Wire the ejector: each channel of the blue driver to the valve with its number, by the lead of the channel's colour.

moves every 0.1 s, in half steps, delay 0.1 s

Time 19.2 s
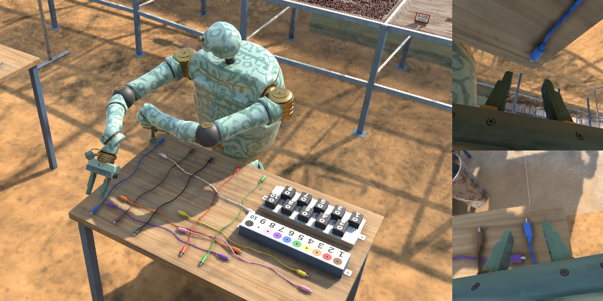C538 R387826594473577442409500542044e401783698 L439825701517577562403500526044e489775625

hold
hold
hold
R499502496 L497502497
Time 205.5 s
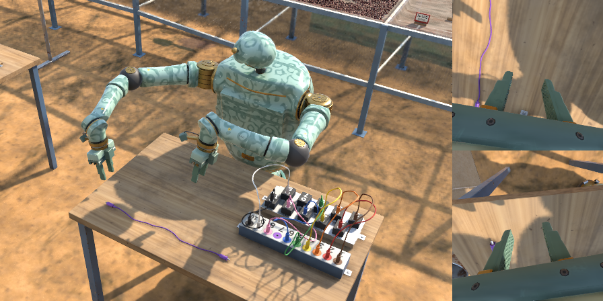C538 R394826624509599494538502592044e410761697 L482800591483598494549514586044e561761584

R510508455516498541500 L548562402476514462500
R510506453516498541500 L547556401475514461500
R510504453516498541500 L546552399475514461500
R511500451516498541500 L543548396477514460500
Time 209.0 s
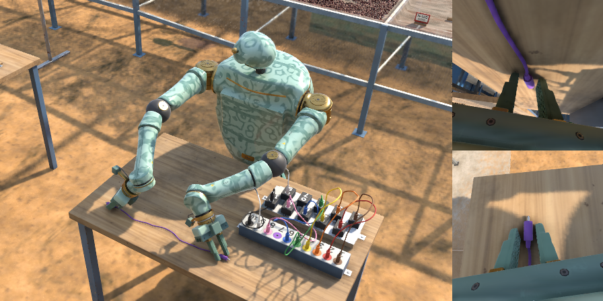C538 R400838597440577522534500594025e442769652 L504838538542576451576500565027e546782594

R501500502500500500500
hold
R500498500
R500498500498500501475 L501500502501500502473
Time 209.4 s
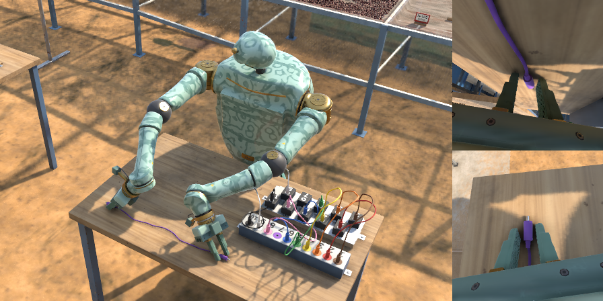C538 R400838597440577522534500594025e442770652 L504838538542576451576500565027e546782594

hold
R500498500500500500500 L500500500500500500500
R500498500
R501494502 L500494500
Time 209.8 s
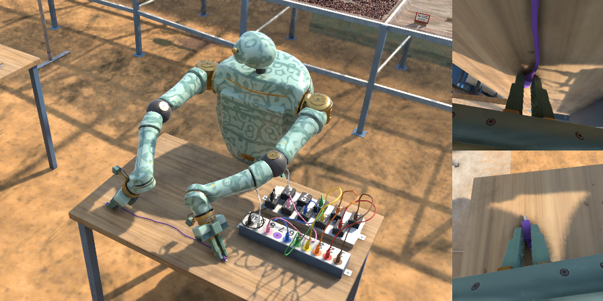C538 R400838597439576522534500594012e442770652 L504838538541577451576500565012e546782594

R503484500 L500486503
R504470502499500498500 L498470510501498502500
R505454506498500494500 L494452521502498506500
R503444516496500485500 L485444541509494514500
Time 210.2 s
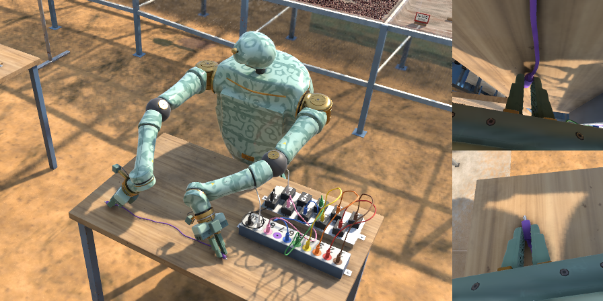C538 R400835597440577522534500594012e441767653 L503835538541577451576500565011e546780593

R500446528493500472500 L480446569515490524500
R497448539489498462500 L472446591521488532500e541460474
R494450546487498456500 L468448605526486538500e539456475
R496448548487498453500 L465446610528484539500
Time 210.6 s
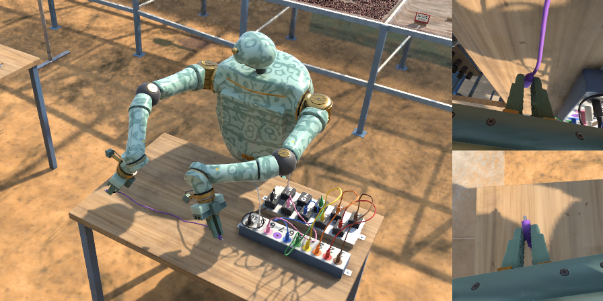C538 R400823602455588516533499594012e430755663 L499823552530587461572506569011e554773588

R499446548487498453500 L463444612526484541500
R500440547486498455500 L459440610526486541500
R502436546486498455500 L459436607528486539500
R500432544488498455500 L458430606528486539500
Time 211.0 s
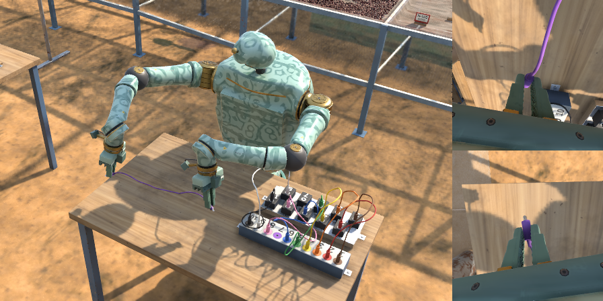C538 R400811612486599506531499595012e418749681 L491811576504598481561513578011e560766584

R500430544488498455500 L457426601528486539500
R500424544487498456500 L457422598525486539500
R499422545488498458500 L457420598525486539500e498494501
R499418545488498458500 L457414596525488539500e494498502
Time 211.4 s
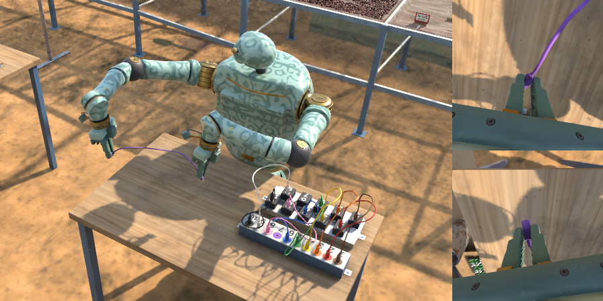C538 R400796622520598495529499596012e414747693 L482795598477597499549513586012e563761583

R498414544488498461500 L459412592526488538500
R496414542489498462500 L460412586525488536500
R495414541491498461500 L463410580522488536500
R495426535491498468500 L471424566517490530500
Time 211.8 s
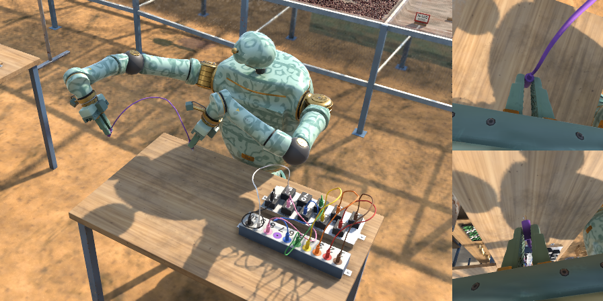C538 R399777632548587487527500596012e413743698 L473776618451586512537508593012e560759584

R496446524495500478500 L482446547512494521500
R499470514497500487500 L491468526509496514500
L496486511
R501498502
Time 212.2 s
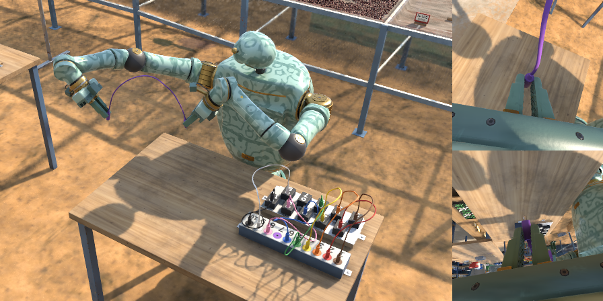C538 R398765637563576482527500596012e415739695 L469764628436575517530504595011e558757586

hold
hold
hold
hold
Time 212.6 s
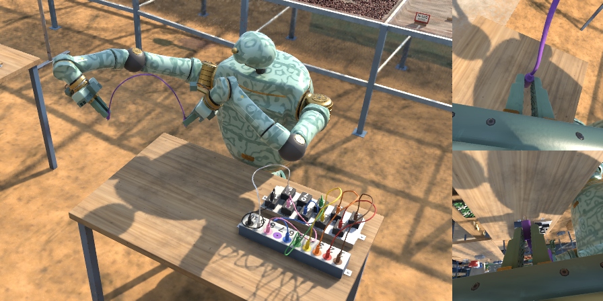C538 R398765637563575482527500596012e415739695 L469764629436575517530504595011e558757586

L503500500
hold
hold
hold
hold
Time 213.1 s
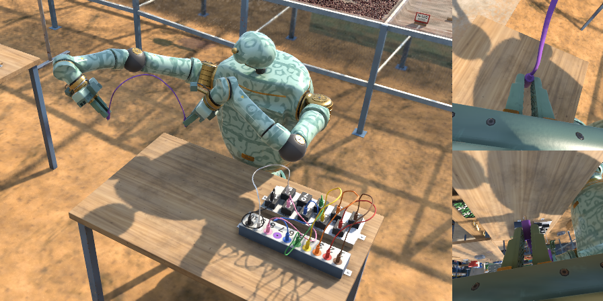C538 R398765637563575483527500596012e415739695 L469764628436575517530504595011e558757585

B500500502
B500501508
B499502518
B499503528
B498504537
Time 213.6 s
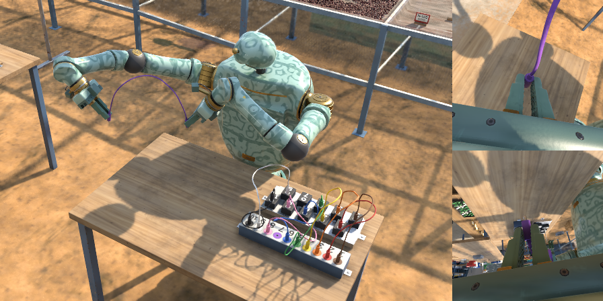C538 R400765633564575484524500597012e416739691 L471764626436575515528504596011e562757586

L502498499 B498505544
B497506552
B497506559
B497507565
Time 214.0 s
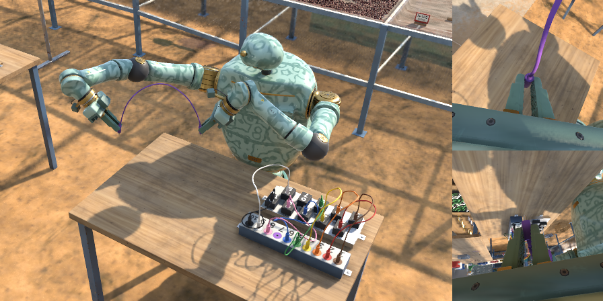C538 R414765614565575493511500599012e422739673 L485764616434575507515504599011e580757588

B497508570
B496508574
B496508578
B496508579
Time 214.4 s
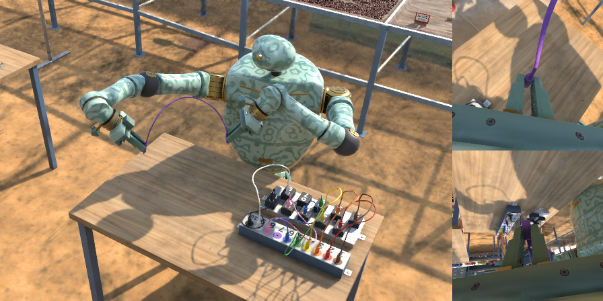C538 R440765587565575507490500599012e435739647 L509764604434575493494504600011e608757597

B496509579
B496509580
B496508578
B496508576
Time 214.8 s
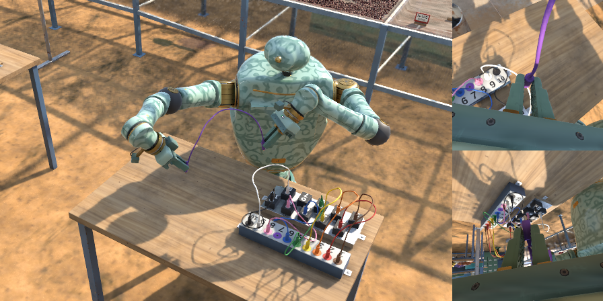C538 R477765564562575523466500594012e458739621 L540764597438575477470504595011e638757614

B497508572
B497507568
B497507562
B497506555
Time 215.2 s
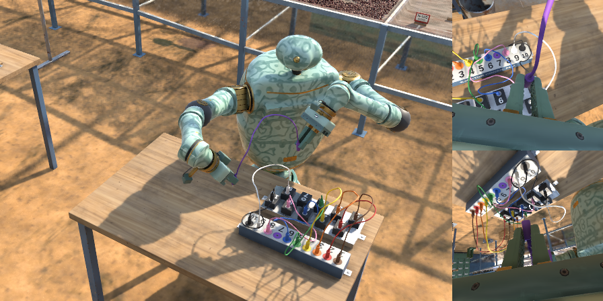C538 R514765551555575536446500584012e483739602 L568764598444575464449504586011e660757636

B498505547
B498504539
B499504531
B499503522
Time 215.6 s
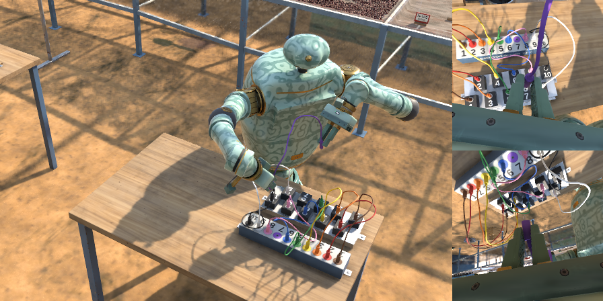C538 R541765547549575543434500575012e502739593 L587764601450575456437504578011e672757653

B499501512
hold
hold
hold
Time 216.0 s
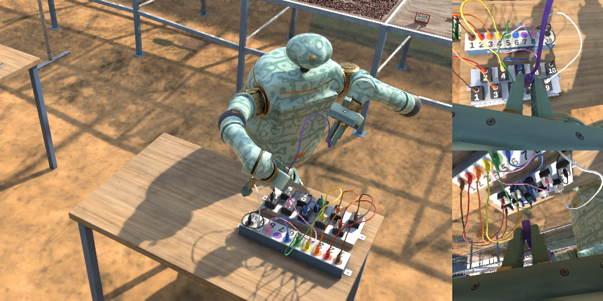C538 R548765547547575546431500572012e508739591 L592764603452575454434504575011e675757658

hold
hold
hold
hold
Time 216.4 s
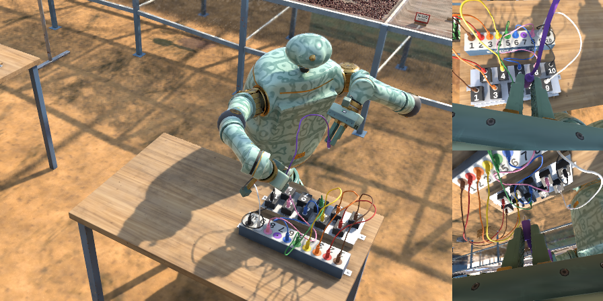C538 R548765547547575545431500572012e507739591 L592764603452575454434504575011e675757658

R495510504505500496500 L488510505497498505500
R491524505508498491500 L477524506495496509500
R485546504511498488500 L470550507493494514500
R484568503511498488500 L466572510492494515500
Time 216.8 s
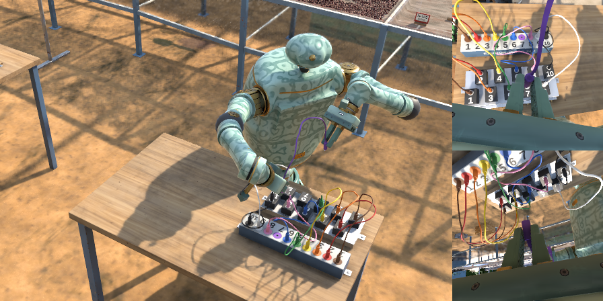C538 R547769547550571549430500572012e506742591 L589768604450571451432503573011e675760658

R488588502508498491500 L474590509493496511500
R494600502506500495500 L484600506495498507500e499596514
R496606501503500497500 L493606504498500504500e497600521
R498604501 L495606504500500503500
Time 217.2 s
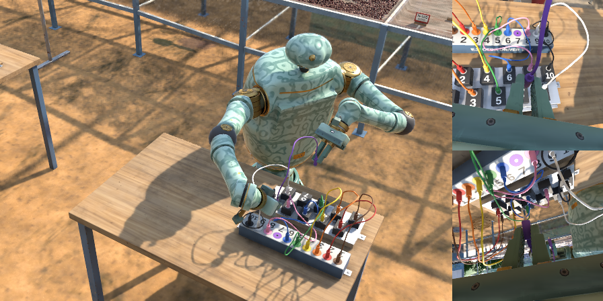C538 R545789548554565554430500571012e501753589 L584788605446565446430501571011e675779659

R502596506 L492598499
R507586512500502500500 L488586495
R515568518 L481570487
R521550522499500498500 L478552480
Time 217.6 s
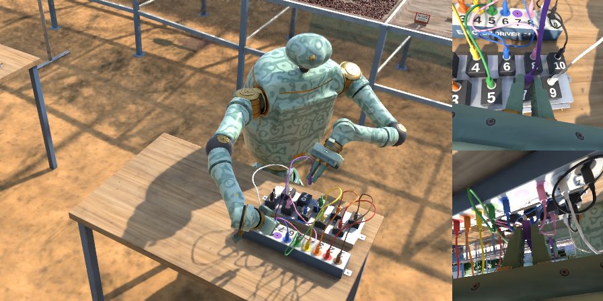C538 R546810550554564554430500571012e499763589 L582809604446565447430500571011e673796664

R518532519 L482534481
R512518514500500500500 L488520489498500501500
R506506510 L493506495
L497500500
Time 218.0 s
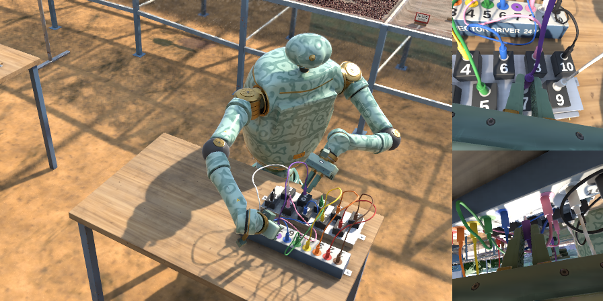C538 R549817553554564554430500571012e496767590 L578816600445564446430500571011e668802664

hold
hold
R500504500 L501502502
R502512499 L501510502
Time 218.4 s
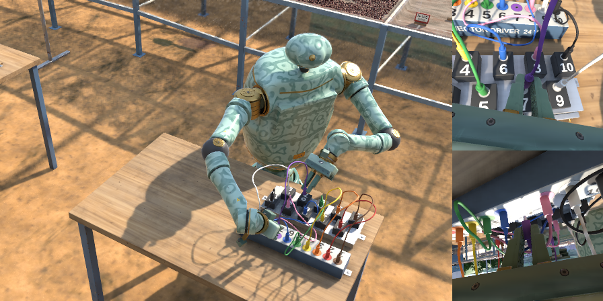C538 R550817553554564554430500571012e495767591 L578816600445564446430500571011e668802664

R502516499 L501516502
R500514500 L501514502
R500514503 L500514503
R501518502 L498518501
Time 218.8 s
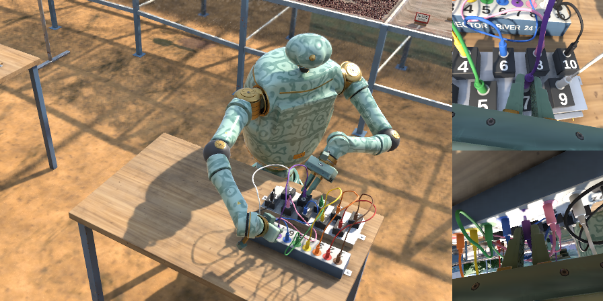C538 R550820553554564554430500571012e497769590 L578819600445564446430500571011e668804665

R500520500 L500522500
R500522500 L500524500
R500524500 L500526500502500499500
R500522500 L498524501
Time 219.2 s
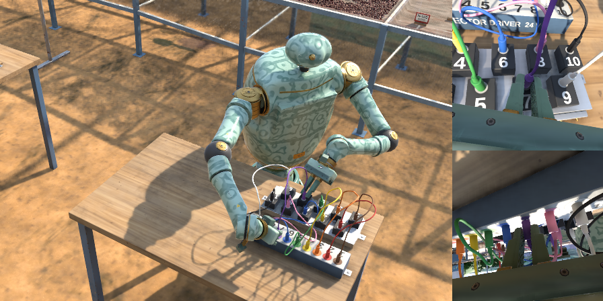C538 R550823553555564554430501571012e498770590 L578823600445563445430500571011e668806667

R500520500 L498524501
R500524500 L498528501
R500526500 L498530501
R500528500 L498532501
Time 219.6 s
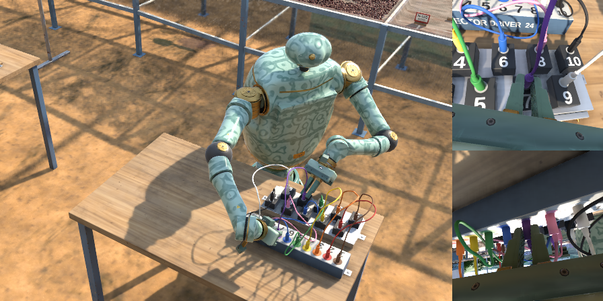C538 R550823553556563554430501571012e498771590 L578823600444561444429501571011e668807668

R500520500 L498524501
R500506500 L498510501
R500500500 L498504501
L498502501
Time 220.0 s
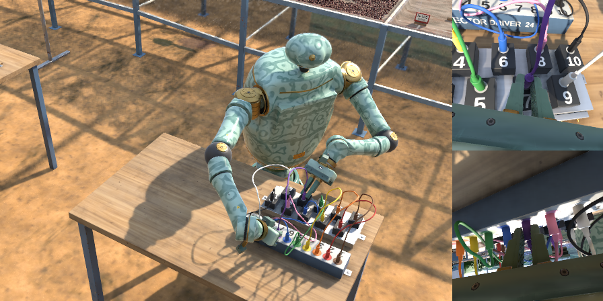C538 R550823553555563554430500571012e498771590 L578823600445563445430500571011e668807667

hold
hold
R500500500500500500510 L500502503502500499533
hold
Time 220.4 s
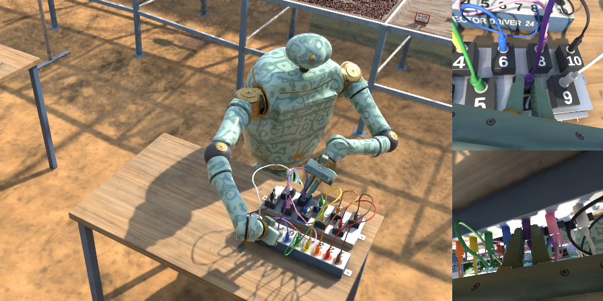C538 R550823553554564554429500571014e497771590 L578823600445564446430500571014e668806667

L500500500
hold
R496496498 L503496503
R492490494 L506492508
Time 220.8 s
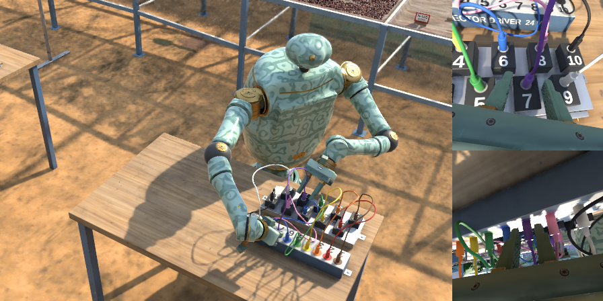C538 R550823553554564554429500571022e497771590 L578823600446564446430500571044e668806667

R486478486 L514482517
R476464478 L523468525
R472450479 L529454528
R473440483 L529442528
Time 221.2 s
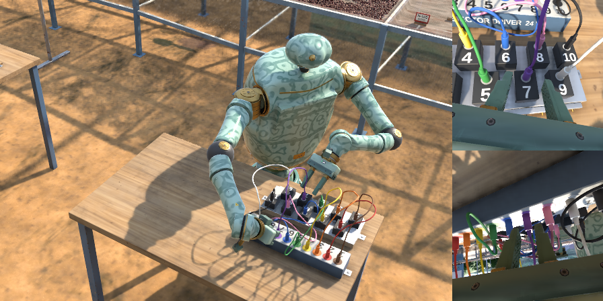C538 R546817549555564554430500571022e500769589 L582818604446564446430500571044e671804668

R478444490 L523442525
R485458497 L515452518
R491476502 L508470509
R496490501 L503488503
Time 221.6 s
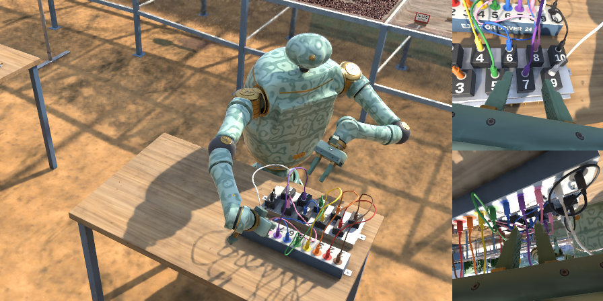C538 R541807547555564554430500571022e501764589 L587806609446564446430500571044e678797668

hold
hold
hold
hold
R500498503 L498498501
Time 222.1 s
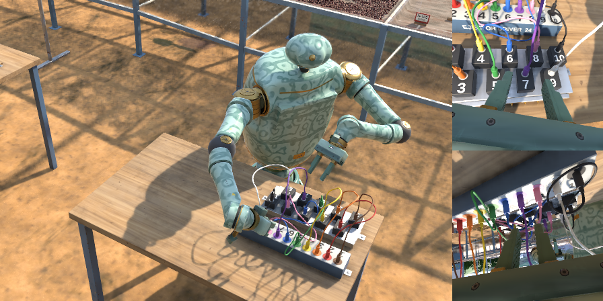C538 R541806547555564554429500571022e501763589 L587806609446564446430500571044e678795668

R500490503e497492503 L500490503e501486502
R500474503e504480505 L500476503e504462505
R500460503497500500500e512470505 L498462504e502444509
R498450504e518462506 L500452503e502434512
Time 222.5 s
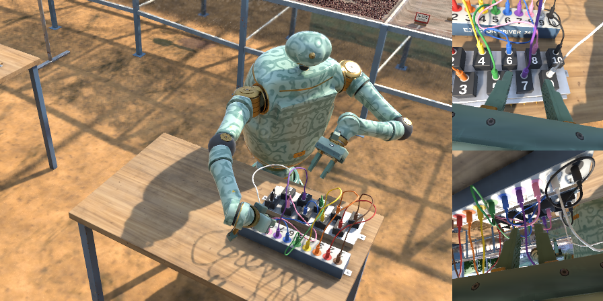C538 R541802547555564554430500571022e501761589 L587802609446564446430500571044e679791668

R497444503e525456505 L501444502e501428510
R500450500e534460503 L500450500499500498500e499436511
R501458502e541466502 L500456500e497444513
R501458504e557470502 L500456500e497446513
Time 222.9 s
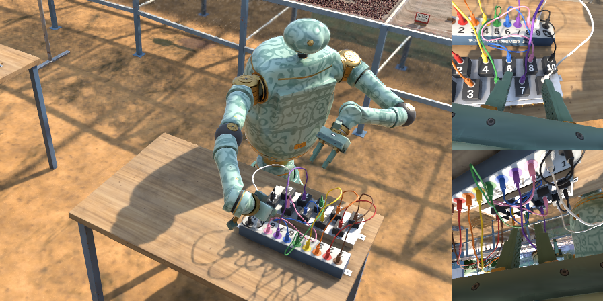C538 R541791548555564553430501571022e506752590 L587791609446564446430501571044e679777670

R500446506e548464504 L500454503e499444511
R499442508496500498500e522458508 L501458502e499448511
R496442508496500498500e503452510 L500458500e499448511
R496444508496502498500e499452511 L500462500501500502500e499450511
